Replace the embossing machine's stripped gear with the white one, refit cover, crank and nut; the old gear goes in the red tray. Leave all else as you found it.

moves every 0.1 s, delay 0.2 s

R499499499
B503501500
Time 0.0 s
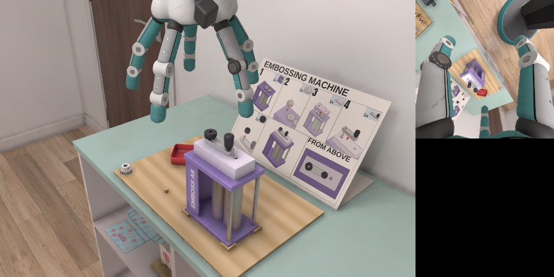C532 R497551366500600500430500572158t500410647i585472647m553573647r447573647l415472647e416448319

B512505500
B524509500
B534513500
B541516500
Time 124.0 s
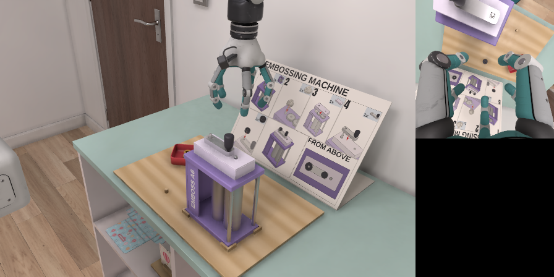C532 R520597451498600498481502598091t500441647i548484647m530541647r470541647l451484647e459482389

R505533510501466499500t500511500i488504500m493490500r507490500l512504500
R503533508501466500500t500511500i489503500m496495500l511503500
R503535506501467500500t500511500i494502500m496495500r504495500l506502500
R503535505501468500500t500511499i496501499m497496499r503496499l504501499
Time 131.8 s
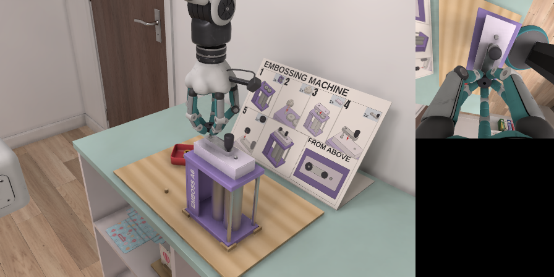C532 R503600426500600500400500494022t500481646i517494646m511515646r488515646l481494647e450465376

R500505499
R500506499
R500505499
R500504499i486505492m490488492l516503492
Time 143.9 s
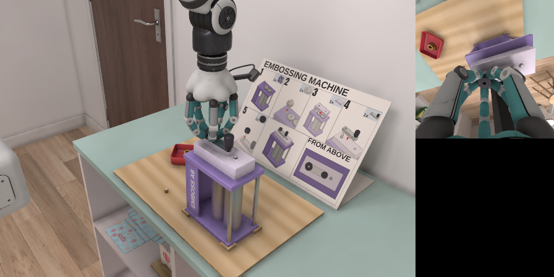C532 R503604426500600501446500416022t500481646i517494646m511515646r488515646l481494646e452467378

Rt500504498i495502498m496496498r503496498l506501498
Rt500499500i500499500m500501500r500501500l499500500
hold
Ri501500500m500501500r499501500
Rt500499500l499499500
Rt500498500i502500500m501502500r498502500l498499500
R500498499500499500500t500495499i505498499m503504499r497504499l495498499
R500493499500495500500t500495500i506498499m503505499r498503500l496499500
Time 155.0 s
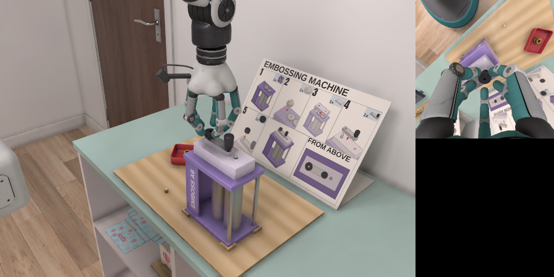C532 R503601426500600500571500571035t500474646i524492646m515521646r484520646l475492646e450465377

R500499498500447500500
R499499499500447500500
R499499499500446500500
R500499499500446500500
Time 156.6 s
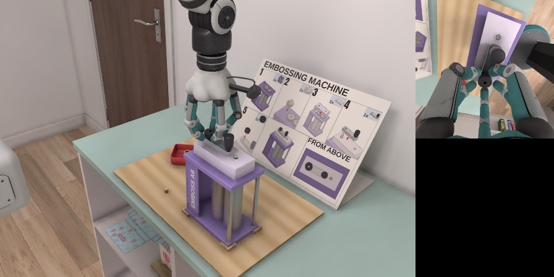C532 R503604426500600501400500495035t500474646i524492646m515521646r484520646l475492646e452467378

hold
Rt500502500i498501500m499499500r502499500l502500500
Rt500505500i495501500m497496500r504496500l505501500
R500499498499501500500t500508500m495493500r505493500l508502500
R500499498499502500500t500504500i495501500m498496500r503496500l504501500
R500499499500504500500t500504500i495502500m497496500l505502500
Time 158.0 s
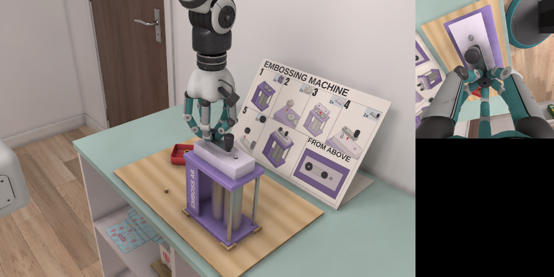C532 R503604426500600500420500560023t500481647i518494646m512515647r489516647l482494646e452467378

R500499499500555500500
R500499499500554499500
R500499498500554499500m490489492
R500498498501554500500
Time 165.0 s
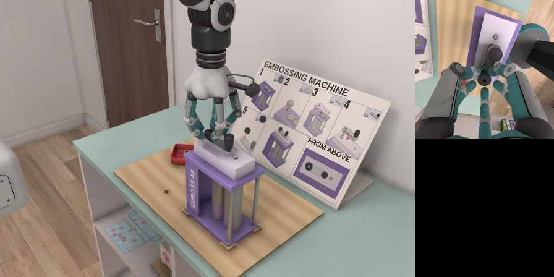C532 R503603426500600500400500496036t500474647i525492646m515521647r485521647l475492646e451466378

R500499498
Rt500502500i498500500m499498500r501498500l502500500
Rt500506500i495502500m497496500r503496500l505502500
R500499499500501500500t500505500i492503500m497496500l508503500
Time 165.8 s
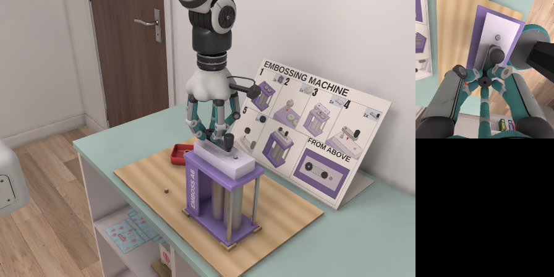C532 R503603426500600500400500496027t500479647i520494647m513518647r487517647l480494647e452467378

R499500499500518500500t500506495i489504494m494491493r507491493l512503493
R500500499500529500500t500511493i484505491m490488490r509487490l516505490
R500499498500541500500i485505492m491489492r508488492l515505492
R500498498500550500500t500510495
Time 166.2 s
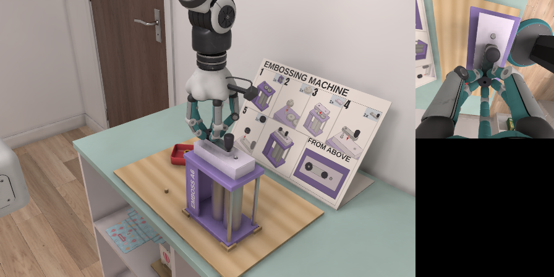C532 R503604426500600500401500510023t500480647i519494646m512515647r489516647l482494647e452467378

R500498498500554500500l514504493
R500498499500555500500l515504492
R500498499500554500500
R500498498500554500500
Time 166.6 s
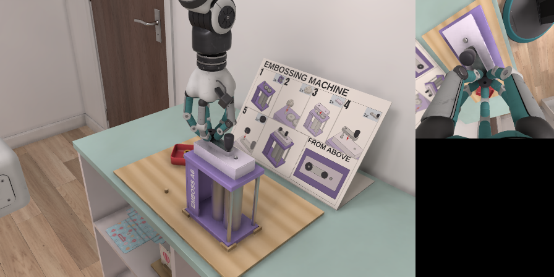C532 R503604426500600500429500571022t500481646i518494646m512515646r489516646l482495646e452467378

R500498498500555500500
R500498499500555500500
R500498499500554500500
R500498499501554500500
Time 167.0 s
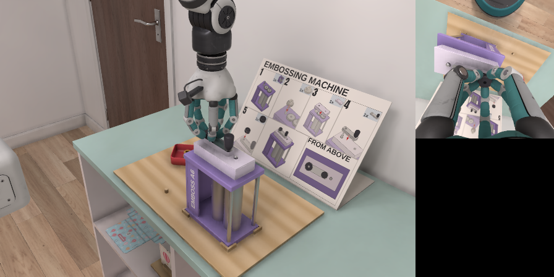C532 R503604426500600500502501600022t500481646i518494646m512515646r489516646l482494646e452467378

R500498499501554499500
R500498499500555500500
R500498499500555500500m490490493r507488493
R500498499500554500500
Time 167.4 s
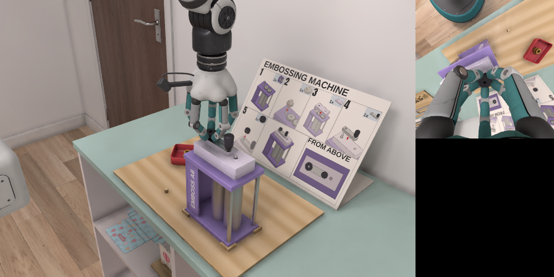C532 R503604426500600500573500569022t500481646i519494646m512515646r489516646l482494646e452467378

R500498499500554500500
R500498498501555500500
R500498498501555500500
R500498498500554500500
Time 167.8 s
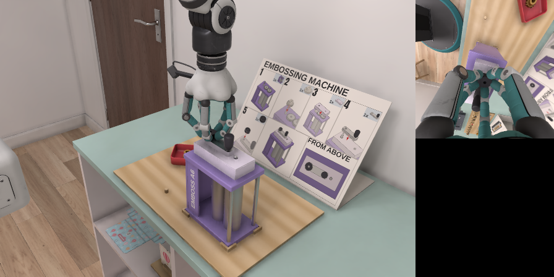C532 R503604426500600499600500496022t500481646i518494646m511516646r488516646l482494646e452467378

R500498499500554500500
R500498499500554500500
R500498498500555500500
R500498498500553500500
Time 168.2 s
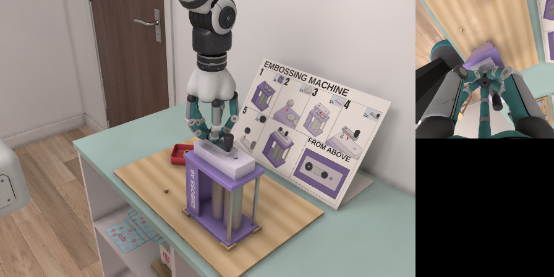C532 R503604426500600500567500425022t500481646i518494646m511516646r488516646l482494646e452467378

R500498498500547500500
R500498498500541500500
R500498498500534500500r506487493l515502492
R500498498500527500500i487507493m488492493r504486493l516500492
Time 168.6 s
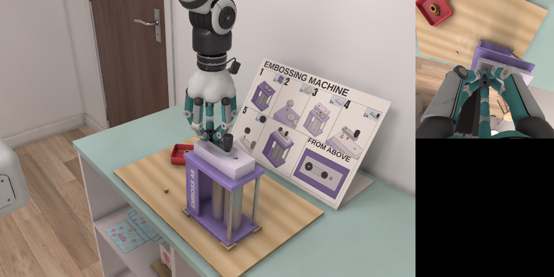C532 R503604426499600500498500400023t500481646i518493646m513515646r489516646l482496646e452467378

R500498498500522500500i488509493m486493493l517498492
R500498499500516499500
R500498499500509499500i489510493r503485493l517496492
Rm485494493r502485493
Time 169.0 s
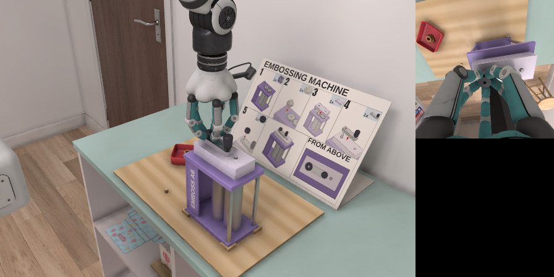C532 R503604426499600500457500410022t500481646i517491646m514513646r490517646l481497646e452467378

Ri490511493r502484493l518495492
hold
Ri490512493m485495492l518494491
hold
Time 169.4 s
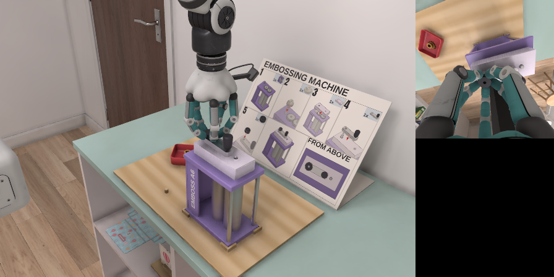C532 R503604426500600500450500413022t500481646i517492646m513514646r490516646l481497646e452467378

R499497498
hold
hold
Rt500507497i493506496m492495496r503491495l511500495
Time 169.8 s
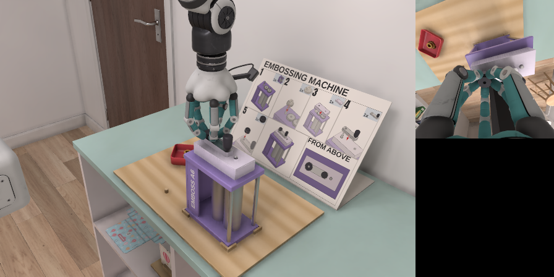C532 R503604426500600500451500413022t500481646i517493646m512514646r489516646l481495646e452467378

Rt500502499i498502499m498499499r501498499l503500499
Rt500499500i501500500m500501500r500501500l499500500
R500497499500500500500m500501500r499500500
R500498499t500499500r499500500
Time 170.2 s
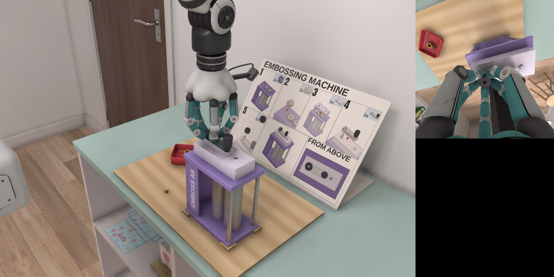C532 R503604426500600500451500413024t500480646i518492646m514515646r489517646l481496647e451466378

Ri501500499m500501499r499500499l499499499
Rt500496499i503499499m502503499r498503499l497498499
Rt500493500i509498500m504508500r495506500l492496500
R500495498t500493500
R500491498500501500500t500495501r496505501
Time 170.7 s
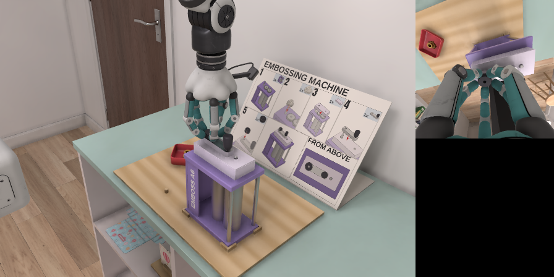C532 R503603426500600500451500413028t500478646i520492646m514516646r488518646l479495646e451466378

R500483498
R499476499i501500500
R499468499t500499500
R499463498
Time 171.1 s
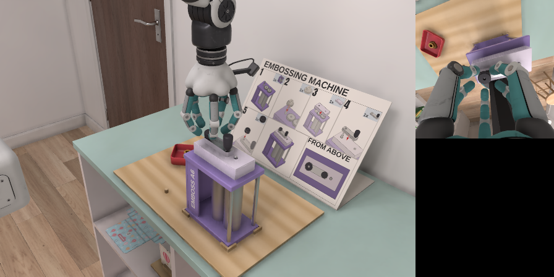C532 R503600426500600500450500413043t500471647i528490646m518523646r483524647l472491647e450465376

R497464495
R494469493
R489473489
R486476485
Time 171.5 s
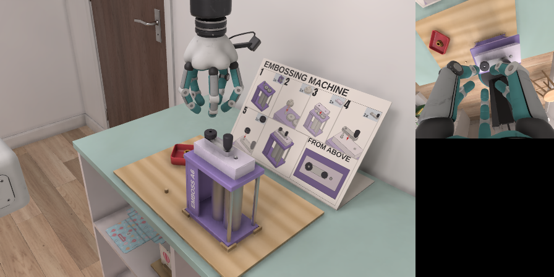C532 R502585425501600500450501413044t500470647i528490646m518524646r482524647l471491647e444459371

R485478484
R486480485
R489485489
R493490493
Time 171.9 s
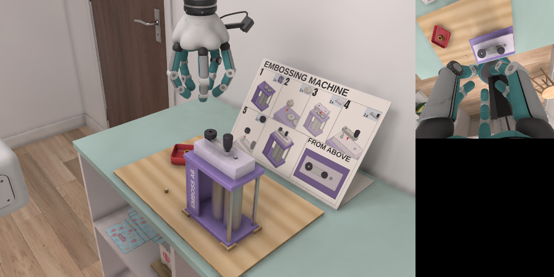C532 R497575420501600500450501413044t500470647i528490646m518524646r482524647l471491647e436453363

hold
R499498498
R500499498
hold
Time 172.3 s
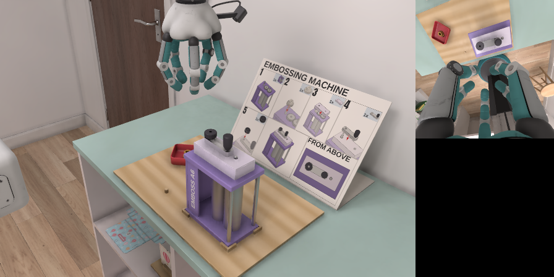C532 R494571417501600500450500413044t500470647i528490646m518524646r482524647l471491647e432451360

hold
hold
R500500498
hold
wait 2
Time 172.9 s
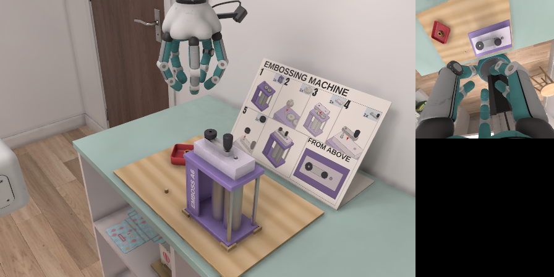C532 R494571417500600500450500413044t500470647i528490646m518524646r482524647l471491647e432451360

hold
hold
hold
hold
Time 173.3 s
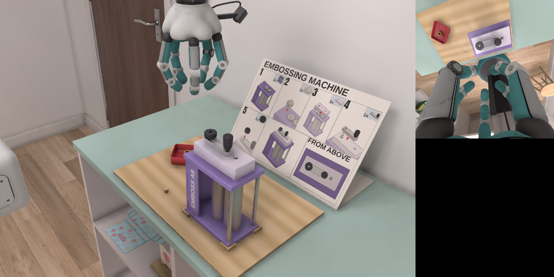C532 R494571417500600500450500413044t500470647i528490646m518524646r482524647l471491647e432451360

hold
hold
hold
hold
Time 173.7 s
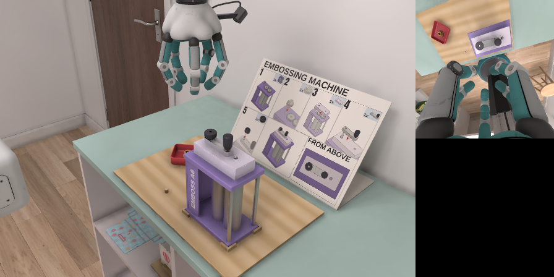C532 R494571417500600500450500413044t500470647i528490646m518524646r482524647l471491647e432451360

done
